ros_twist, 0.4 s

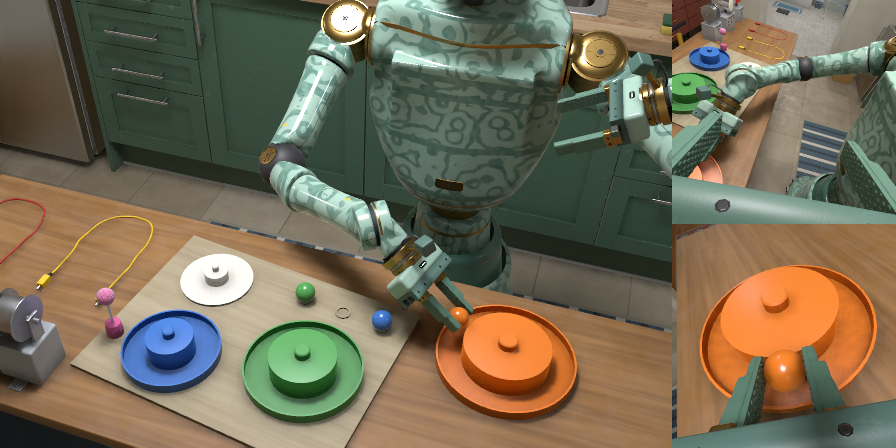R 570 90 57, 25 79 -56, 95 -31 0, 34. L 399 199 348, 3 -90 -44, -100 -4 1, 110. Camera 1498 162 1043, -72 -22 -65, -29 96 -1

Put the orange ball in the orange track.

right_twist: {linear: {x: 0.000, y: -0.001, z: -0.067}, angular: {x: 0.00, y: 0.00, z: 0.00}}
right_gripper: {position: 0.024}
left_twist: {linear: {x: 0.000, y: 0.000, z: 0.000}, angular: {x: 0.00, y: 0.00, z: 0.00}}
left_gripper: {position: 0.110}
